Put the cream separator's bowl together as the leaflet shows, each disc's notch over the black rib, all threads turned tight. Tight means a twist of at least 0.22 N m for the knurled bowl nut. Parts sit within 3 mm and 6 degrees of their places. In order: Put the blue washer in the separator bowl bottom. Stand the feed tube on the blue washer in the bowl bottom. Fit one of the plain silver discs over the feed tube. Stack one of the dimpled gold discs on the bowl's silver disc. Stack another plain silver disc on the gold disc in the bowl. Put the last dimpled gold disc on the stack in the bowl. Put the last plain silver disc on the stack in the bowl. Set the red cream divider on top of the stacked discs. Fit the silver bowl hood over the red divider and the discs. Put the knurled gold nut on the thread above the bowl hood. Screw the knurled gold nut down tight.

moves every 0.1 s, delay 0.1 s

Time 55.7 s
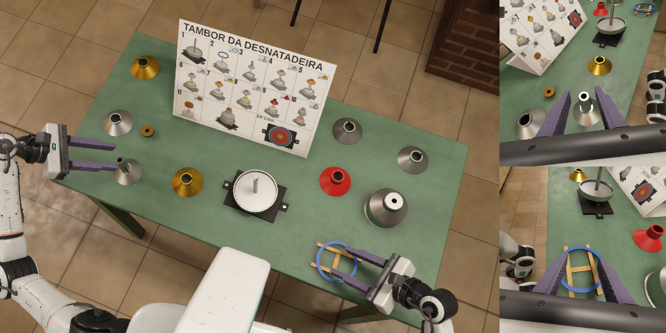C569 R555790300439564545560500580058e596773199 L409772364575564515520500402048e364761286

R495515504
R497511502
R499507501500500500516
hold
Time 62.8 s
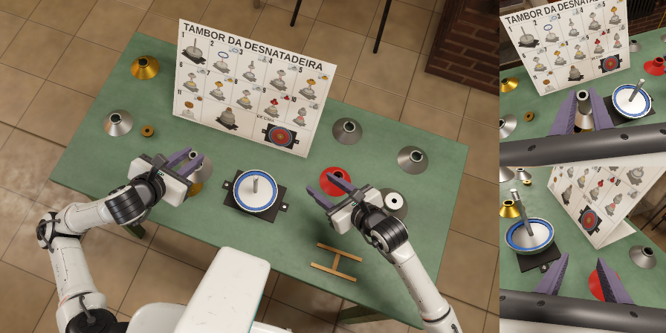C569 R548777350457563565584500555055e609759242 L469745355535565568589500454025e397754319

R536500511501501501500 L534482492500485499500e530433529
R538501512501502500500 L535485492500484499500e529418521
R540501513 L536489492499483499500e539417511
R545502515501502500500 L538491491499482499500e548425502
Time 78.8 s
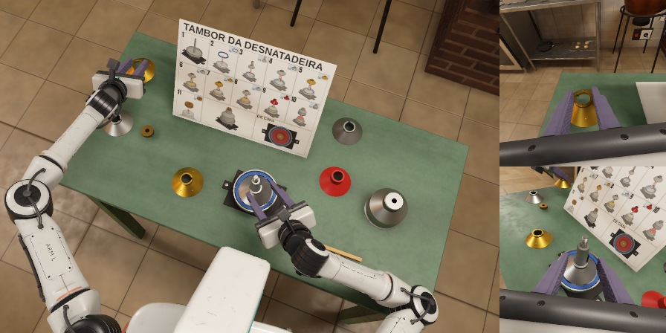C569 R507770340464558573590500544056e595764265 L416775437520555581597500476036e374720311

R537501526500496500500 L521454448500526499500
R542500537499495500500 L530455451500526499500
R543499540500495500500 L537456454500526500500
R544500540500495500500 L543465456500526500500
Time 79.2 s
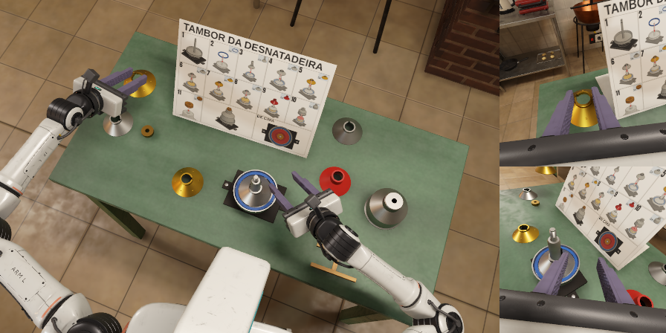C569 R524770351459559570587500550056e604758258 L426756415549554568582500442036e362719299

R544501540500495500500 L547476458500526500500e500495499
R544503540501495500500 L550488459500526499500
R543507540501495500500 L550494459500526499500
R543512540500495499500 L550499459499526500500
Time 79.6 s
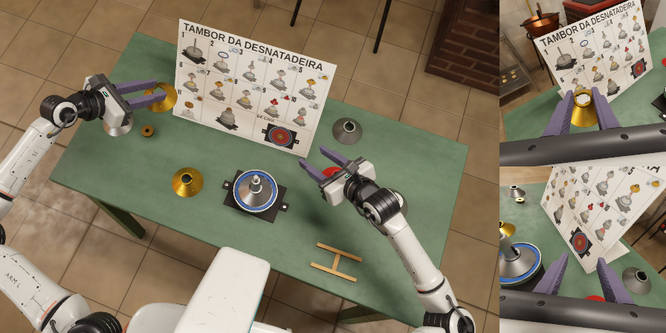C569 R543771369454558566582501557056e604754260 L446747397570554546554500416036e363718301

R544515539500495499500 L548499459499525500500
R542517538500496499500 L545500461500524500500
R539517536500496499500 L542500463500522499500
R534516531500496499500 L542499463500522499500
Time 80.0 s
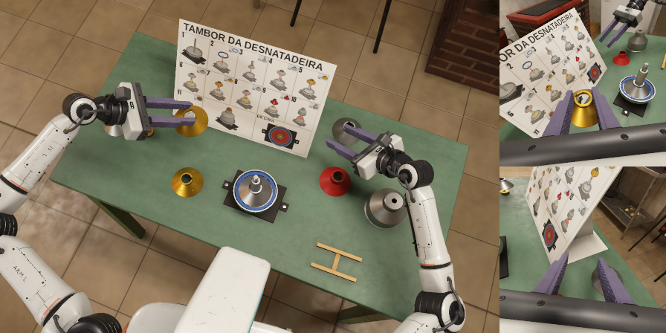C569 R561777386449559562578501563056e597753272 L466747379582555518521500402036e369720307

R529516526500497499500 L544500460500524500500e523499521
R519514517 L545500458500525500500e528497523
R509510508500500499500 L544500459500524500500
R503507502 L542501460500523500500
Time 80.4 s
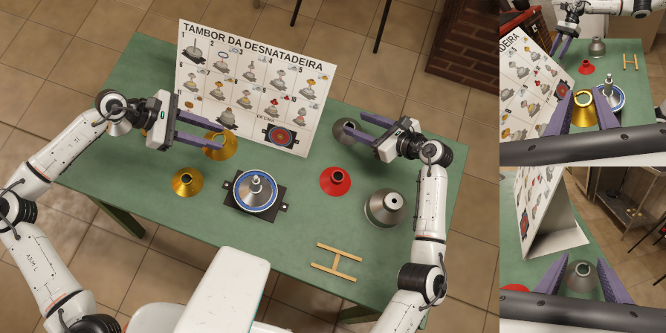C569 R571783395446559560575501566056e590749282 L485747362583554488485500401036e380719316

L541502461500523500500
L533508469500519500500
L522517479500513500500
L512524488500507499500
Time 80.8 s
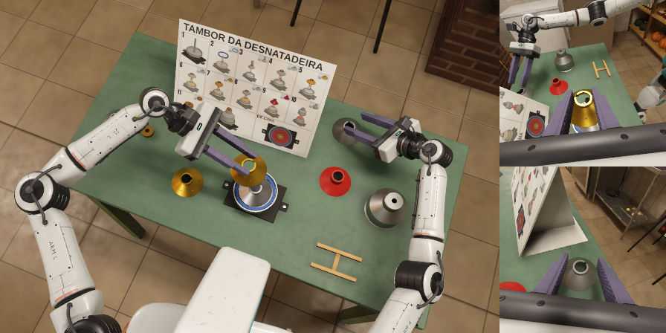C569 R572784395446559560575500566056e590749282 L501750347575555463456500410036e394722324

L504528495
L501525499e499507500
L500517501e500504500
L500509501
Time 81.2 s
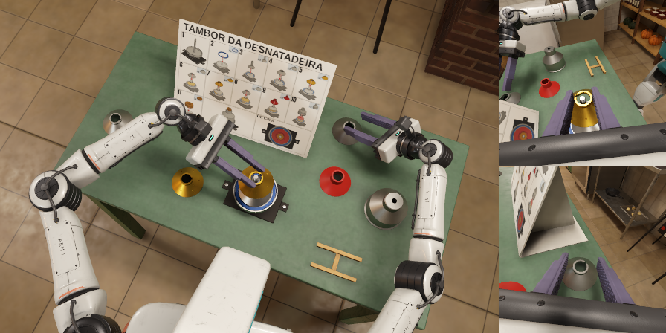C569 R572784395446559560575500566056e590749282 L503761345574554460452500412036e395726324

L499504500
hold
hold
L500500500
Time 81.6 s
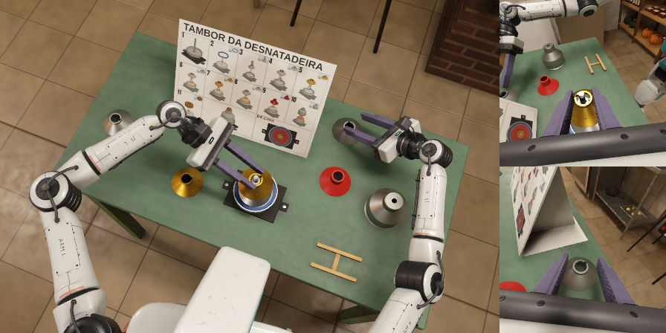C569 R572784395446559560575500566056e590749282 L503762345574554460452500412036e395726324

L501503501
L501507501
L501513501
L500518501
L500519500499500501500
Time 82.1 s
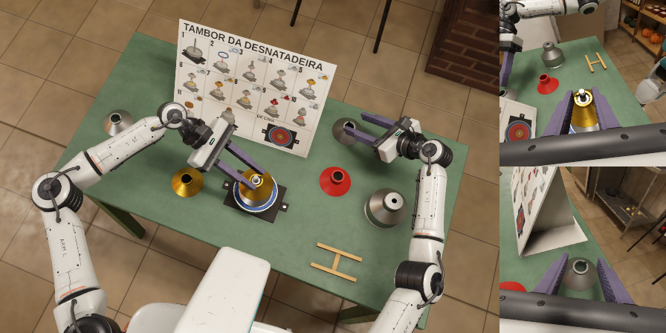C569 R572783395446559560575500566056e590749282 L503766345574554460452500412036e395729324

L500516500
R498504502 L500513500
R496510505 L499511500
R494515506 L500510500
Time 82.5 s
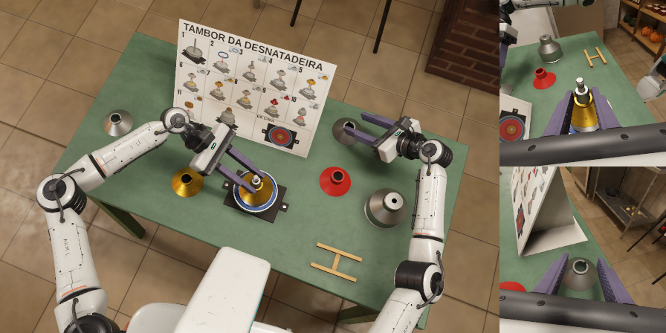C569 R571785396446559560575500566056e589749283 L503773345573554459452499412036e396732324

R494516506 L500509501
R497513504 L500508500
R498508502501500500500 L500505500
L500502500
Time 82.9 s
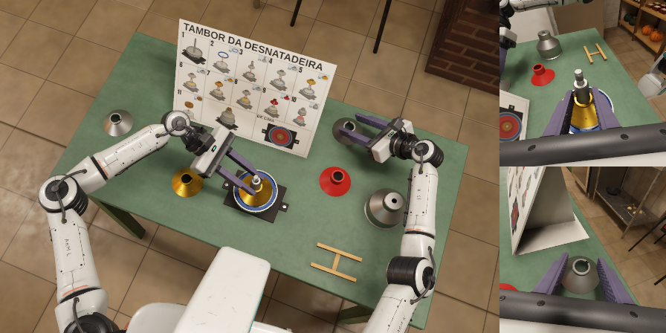C569 R569791398446559560575500566056e586750284 L503777345573554460452499412036e396733324

hold
R501500500
R501500500500500500460 L500501500500500500521
R500500500500500500460
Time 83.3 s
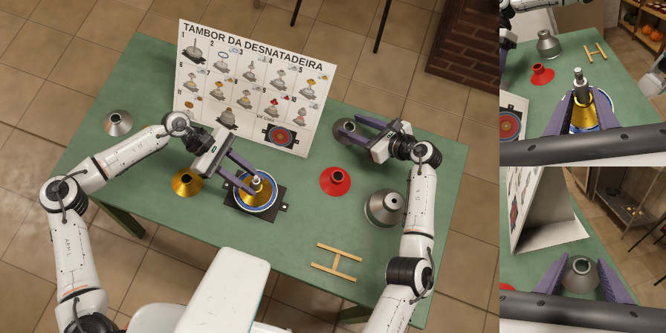C569 R569791398446558561575500566056e586750284 L503777345574554460452499412036e396734324

R500500500500500500460
hold
R500500500500500500460
R500500500500500500490
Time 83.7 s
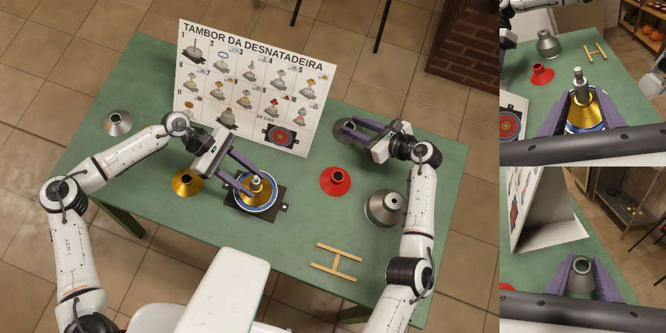C569 R569791398446558561575500566036e586751284 L503777345574554460452499412057e396734324

R500500500500500500490
R500500500500500500490 L500499500
hold
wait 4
R499494497500501500500 L499494500
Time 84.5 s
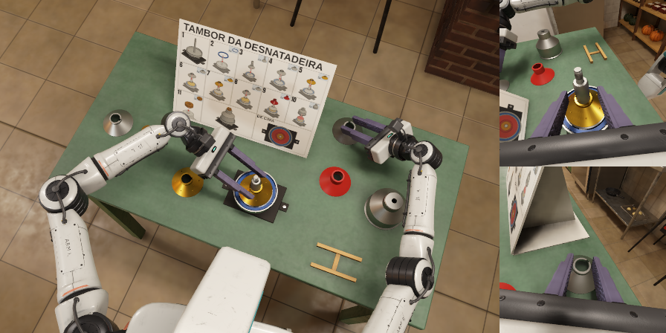C569 R569791398446558561575500566036e586751284 L503777345574554460452499412057e396734324

R499488494500502500500 L496487502
R497481486500504500500 L490483505
R494476479500506500500 L485484508
R492474475500507500500 L481485510
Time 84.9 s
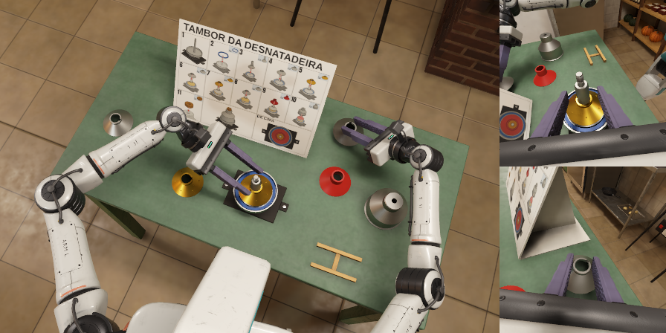C569 R568784392451559564579499561036e595753275 L499771347574554460452499412057e394731324

R489470470500509501500 L477490513500499500500e490492496
R486467465499511501500 L472496516500496500500
R482463462499512501500 L466499519500493500500
R476459461500513501500 L457500524501489501500
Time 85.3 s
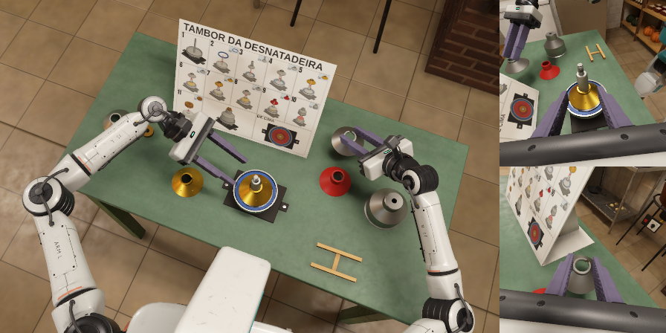C569 R563770378462559571588499547036e606750260 L487768354576554464457499410057e388729321

R469457463500515501500 L451501528501486501500
R463456468500516501500 L448500529500484501500
R459461474499516500500 L447500530500483501500
R454471479499516500500 L446501530500483501500e475495480
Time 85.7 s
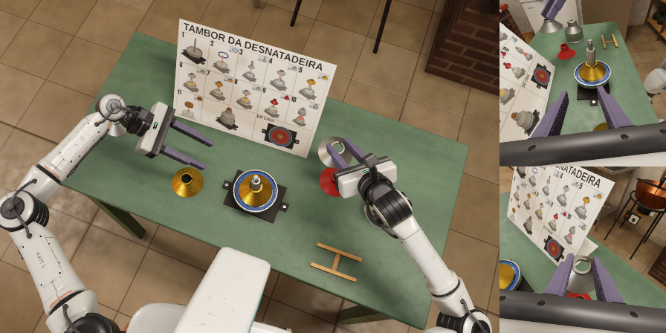C569 R548752364480559578597500525036e608745261 L465768367581556483480500402057e374729312

R451481482499516500500 L446502530500483501500
R449491484500516500500 L446503530500483501500
R449497484500516500500 L446506530500483501500
R448499483500516501500e448477550 L445510530500483501500
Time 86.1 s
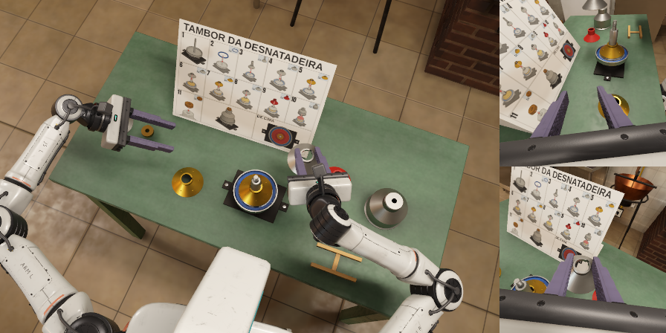C569 R527747356499559581600500501036e591743283 L441769380582557504505499400057e366728304

R450500483500516501500e447460544 L445514530500483501500
R454502483499516500500e444457537 L445515530500483501500
R460507485499513500500e450463526 L445517529500483501500
R472515490500509501500e463475514 L445517529500483502500
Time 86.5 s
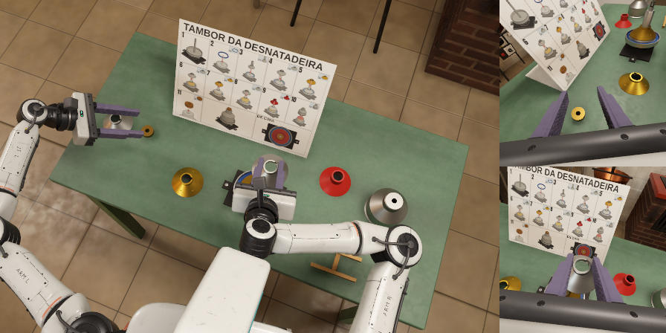C569 R506748349518559579598499478036e568726299 L417776393578557524530499405057e364730301

R484523494500505501500e480484506 L450516527500484502500
R493529497e495486501 L460516522500487501500
R498527500e501489499 L472514515500491501500
R500519500e502495499 L486510508
